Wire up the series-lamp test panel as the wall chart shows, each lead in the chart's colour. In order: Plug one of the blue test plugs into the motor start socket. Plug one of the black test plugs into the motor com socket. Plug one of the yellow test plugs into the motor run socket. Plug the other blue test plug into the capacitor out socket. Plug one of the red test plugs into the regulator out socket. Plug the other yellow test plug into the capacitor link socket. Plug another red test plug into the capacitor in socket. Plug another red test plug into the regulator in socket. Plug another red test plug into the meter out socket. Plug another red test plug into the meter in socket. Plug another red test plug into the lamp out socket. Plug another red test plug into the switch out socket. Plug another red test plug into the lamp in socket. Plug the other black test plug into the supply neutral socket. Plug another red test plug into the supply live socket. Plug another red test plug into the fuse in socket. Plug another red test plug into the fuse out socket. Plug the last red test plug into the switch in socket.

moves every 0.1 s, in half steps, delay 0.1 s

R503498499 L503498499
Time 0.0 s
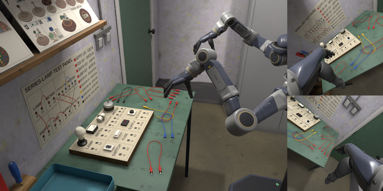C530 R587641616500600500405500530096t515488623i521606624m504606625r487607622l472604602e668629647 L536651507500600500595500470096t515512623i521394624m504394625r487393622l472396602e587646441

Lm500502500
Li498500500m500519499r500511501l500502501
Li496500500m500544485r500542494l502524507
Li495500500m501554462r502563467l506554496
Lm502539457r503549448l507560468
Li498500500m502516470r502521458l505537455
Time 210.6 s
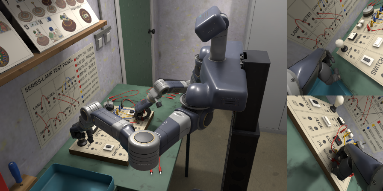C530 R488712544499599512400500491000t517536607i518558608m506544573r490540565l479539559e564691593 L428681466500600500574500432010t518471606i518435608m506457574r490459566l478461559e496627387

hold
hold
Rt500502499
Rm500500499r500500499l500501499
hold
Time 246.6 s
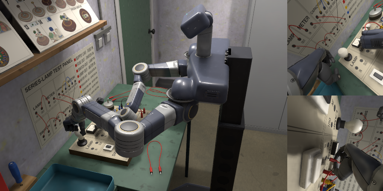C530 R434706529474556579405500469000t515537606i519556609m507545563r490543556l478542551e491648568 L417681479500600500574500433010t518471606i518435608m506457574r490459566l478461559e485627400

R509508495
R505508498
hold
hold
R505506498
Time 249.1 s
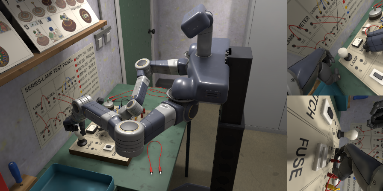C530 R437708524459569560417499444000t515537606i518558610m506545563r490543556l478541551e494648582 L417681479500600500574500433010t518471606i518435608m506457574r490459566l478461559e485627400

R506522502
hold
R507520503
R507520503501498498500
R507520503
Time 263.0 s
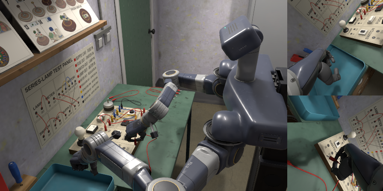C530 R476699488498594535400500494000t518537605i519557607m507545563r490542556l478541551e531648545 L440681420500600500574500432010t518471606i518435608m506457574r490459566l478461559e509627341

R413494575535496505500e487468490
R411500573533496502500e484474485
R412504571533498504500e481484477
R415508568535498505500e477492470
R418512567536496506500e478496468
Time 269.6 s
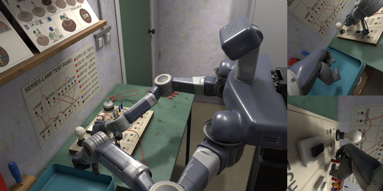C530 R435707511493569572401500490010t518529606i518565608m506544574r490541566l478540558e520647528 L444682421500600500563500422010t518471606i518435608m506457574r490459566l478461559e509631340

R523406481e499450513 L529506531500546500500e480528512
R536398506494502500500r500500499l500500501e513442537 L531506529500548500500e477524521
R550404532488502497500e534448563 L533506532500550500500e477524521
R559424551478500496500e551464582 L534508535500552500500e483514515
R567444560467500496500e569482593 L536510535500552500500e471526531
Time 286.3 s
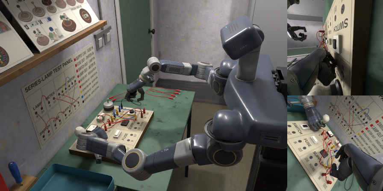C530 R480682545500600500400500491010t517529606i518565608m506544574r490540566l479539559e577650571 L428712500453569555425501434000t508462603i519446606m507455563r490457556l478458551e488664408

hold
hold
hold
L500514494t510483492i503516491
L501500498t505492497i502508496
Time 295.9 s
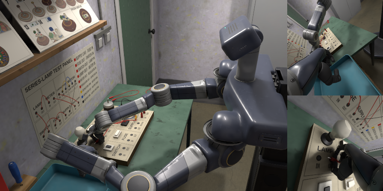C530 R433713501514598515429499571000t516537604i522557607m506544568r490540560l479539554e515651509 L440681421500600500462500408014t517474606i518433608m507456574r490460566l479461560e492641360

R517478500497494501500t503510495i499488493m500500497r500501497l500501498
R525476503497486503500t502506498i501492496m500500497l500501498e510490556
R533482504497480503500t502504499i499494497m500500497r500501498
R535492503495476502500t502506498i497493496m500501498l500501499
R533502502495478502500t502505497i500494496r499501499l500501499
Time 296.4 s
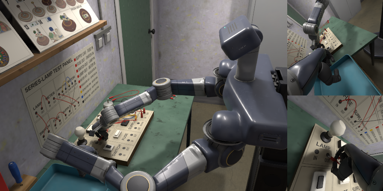C530 R439709501510599514420500560000t518536606i519557608m506544563r490541557l479541551e519650525 L440681421500600500462500408014t517474606i518433608m507456574r490460566l479461560e492641360

R529508503495480502500
R523514501495484502500r499501499
R514518501497492501500i501495497r500502499
R508516501
hold
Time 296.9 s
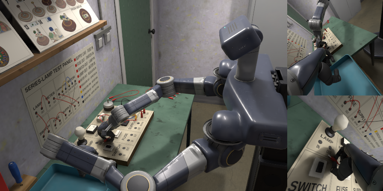C530 R443713501507599512413500550000t518535606i519557607m506545563r490543556l478542551e524653532 L440681421500600500462500408014t517474606i518433608m507456574r490460566l479461560e492641360

hold
hold
R504498501
Rt500504499i501496498
Rt500501499i500499499
R502496501t500499500i500501500
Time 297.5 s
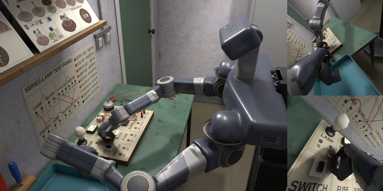C530 R444713501507599512414500550001t518535606i519557607m506545563r490543556l478542551e524653532 L440681421500600500462500408014t517474606i518433608m507456574r490460566l479461560e492641360

Rt500498500i499502500
R502496501499498502500t500497501i499503500
R504494501t500496500i499504499
R504494501500500500500i500505500m500499505r500498504l500499504
R502488501m500498507r500499503l500499503
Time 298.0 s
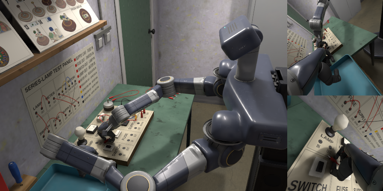C530 R444712501507599512413500550008t518530606i518563607m506544564r490543557l478541552e524653533 L440681421500600500462500408014t517474606i518433608m507456574r490460566l479461560e492641360

R503482499i500502501m500499507r500498506l501498506e497486501
R508476497t499499500m500500506r500499504l500499503
R512474496m500501504r500500504l500500503
R511480498r500500502l500500502
R509488499m500500501r500500502l501499502
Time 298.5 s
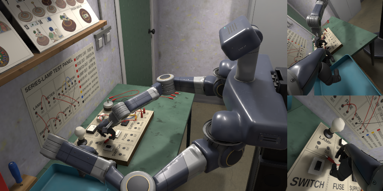C530 R445707500506599512413500550010t517529606i518565608m506544573r490541564l478540558e524650534 L440681421500600500462500408014t517474606i518433608m507456574r490460566l479461560e492641360

R506494500m500500501r500500502l501500501
Rr500500502l501500501
R502498501r500499501l500500501
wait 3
Rt500505501i500495500
hold
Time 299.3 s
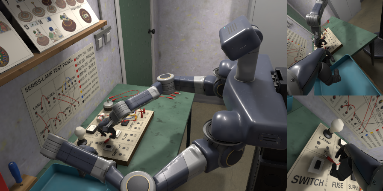C530 R445706500507599512413500550008t517530606i518564608m506544574r490540566l478539560e524650534 L440681421500600500462500408014t517474606i518433608m507456574r490460566l479461560e492641360

Ri500495500
Rt500502500i500495500
Ri501495500
Rt500502500i501495500
Rt500503500i501495500
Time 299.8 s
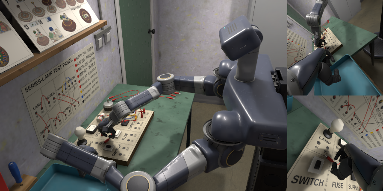C530 R445706500507599512413500550000t517535607i519555608m506544574r490540566l478539560e524650534 L440681421500600500462500408014t517474606i518433608m507456574r490460566l479461560e492641360

Ri500495500
Rt500503499i500497499
Rt500504499
Rt500504500
Rt500504500
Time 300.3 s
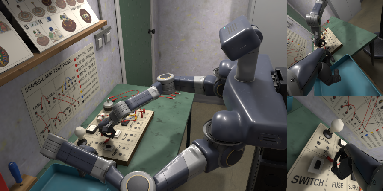C530 R445706500507599512413500550000t517539607i519552608m506544574r490540566l478539560e524650534 L440681421500600500462500408014t517474606i518433608m507456574r490460566l479461560e492641360

R502488501t500501499i500498499
R502470501500498500500t501501498i501496498m500500498r500500498l500500498
R498454499500488500500m500500497r500500497l501500497
R492442499500472500500t501502499m500500497r500500497
R479452494500462500500i500498499m500500497r500501498l501501498e504476512
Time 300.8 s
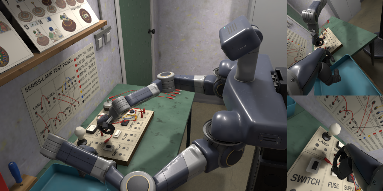C530 R444697500506599513409500541000t518539606i520551607m506544571r490540563l479539557e524646536 L440681421500600500462500408014t517474606i518433608m507456574r490460566l479461560e492641360

R466478489500456500500m500500497r500501498e499486502
R462508487500454500500l500501499e501508498
R469532490499454502500l500500499e504522501
R481546495499458502500e507528505
R490548498499462502500t500502499r500500499e509530506
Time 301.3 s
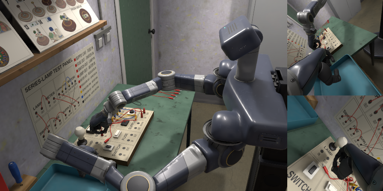C530 R435700497500599515400500500000t518539606i519551608m506544568r490541561l479540555e525648537 L440681421500600500462500408014t517474606i518433608m507456574r490460566l479461560e492641360

R496548499499470502500e507530503
R498546499499478502500
R500542500498488499500i500499499
R502530501
R504518500500498500500t500501499
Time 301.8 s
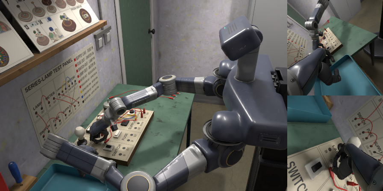C530 R434712496498599514401500483000t517539606i519551608m506544568r490541561l479540555e527654537 L440681421500600500462500408014t517474606i518433608m507456574r490460566l479461560e492641360

hold
R504506501
hold
hold
R504504501i501499499
Rt501497500i500504500m500500502r500500502l500500502
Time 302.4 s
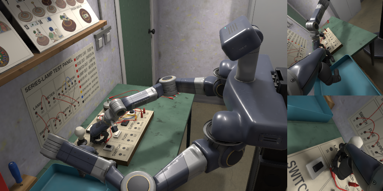C530 R434712496498599514402500482000t517539605i519551607m506544568r490541561l479540555e527654537 L440681421500600500462500408014t517474606i518433608m507456574r490460566l479461560e492641360

R504502501t501492501i499511501r500501503l500499503
Rt500489503i498513501m500500505r500500504
R504500501t500489503l500499502
R504498501t500492502m500500503l500500502
R506492502t500495500r500499501
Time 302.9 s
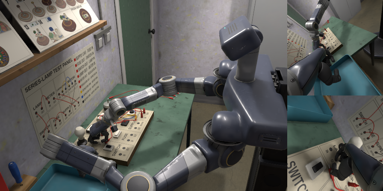C530 R433712496498599514402500482010t517529607i518565608m506544574r490541565l479539559e527654537 L440681421500600500462500408014t517474606i518433608m507456574r490460566l479461560e492641360

R506486502
R508476501t501500500
R514472503t501502500
R512478503t500502500
R508486501
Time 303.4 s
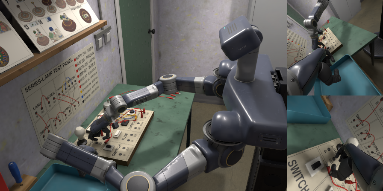C530 R435707497497599514402500482011t518528607i518565608m506543574r490540566l478539560e528652539 L440681421500600500462500408014t517474606i518433608m507456574r490460566l479461560e492641360

Rt500501500
R504498501
hold
hold
R508480501500502500500e500484504
R513466501500504500500
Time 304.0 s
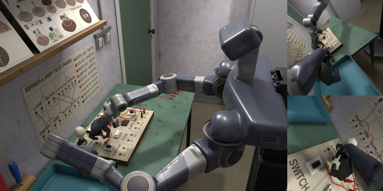C530 R436705497498599514402500483010t518529607i518565608m506543574r490540566l478539560e528651540 L440681421500600500462500408014t517474606i518433608m507456574r490460566l479461560e492641360

R516470502497516501500
R519484507494528500500
R518492509492534499500
R520496510492538499500
R520502510493540502500
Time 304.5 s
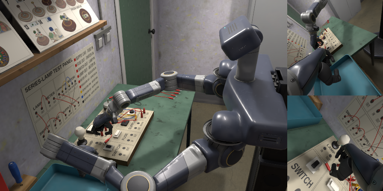C530 R440700498501600509400500508010t518529607i518565608m506543574r490540566l478539560e529649542 L440681421500600500462500408014t517474606i518433608m507456574r490460566l479461560e492641360

R520506510493540502500e496502494
R520510508493540502500
R519510507493538502500
R517512507493534502500
R513512505495528502500
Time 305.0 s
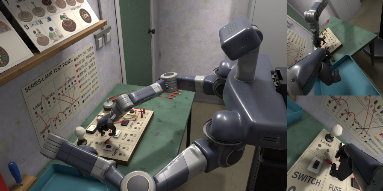C530 R445703500501600501410500543010t518529607i518565608m506543574r490540566l478539560e529652541 L440681421500600500462500408014t517474606i518433608m507456574r490460566l479461560e492641360

R511514504497518501500
R509516504499510502500
R506510502
R503502503500500500500
R502500501
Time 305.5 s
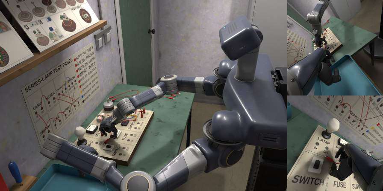C530 R446706501499600500414499551010t518529607i518565608m506543574r490540566l478539560e529654540 L440681421500600500462500408014t517474606i518433608m507456574r490460566l479461560e492641360

hold
hold
hold
R496512505500498500500
R491526507500496500500e500508496
R494530504500496500500e500508496
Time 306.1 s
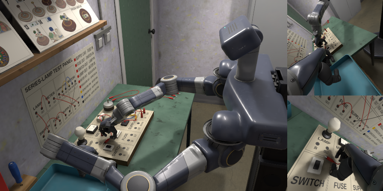C530 R445709501500600500413500550010t518529607i518565608m506543574r490540566l478539560e529655540 L440681421500600500462500408014t517474606i518433608m507456574r490460566l479461560e492641360

R499526502e500508496
R502518501
R504512501
hold
hold
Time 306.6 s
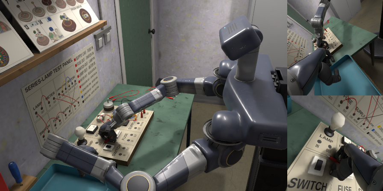C530 R444713501499600500413499549010t518529607i518565608m506543574r490540566l478539560e529657539 L440681421500600500462500408014t517474606i518433608m507456574r490460566l479461560e492641360

Ri500499500
hold
Rt500504500i500496500
Ri500495500
Rt500505500
Ri501495500
hold
Ri501495500
